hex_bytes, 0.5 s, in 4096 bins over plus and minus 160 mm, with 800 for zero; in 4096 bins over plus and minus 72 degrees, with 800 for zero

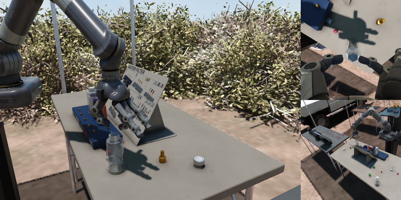R -134 348 772, -1 100 1, 87 1 -48, 41, tips 0 -33 158, 30 124 157, 0 31 161, -30 125 157. Base. Camera 518, -1 31 95, 100 2 0

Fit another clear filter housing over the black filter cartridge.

777844843800800800BB5800800800800800800800800800800800800800800800
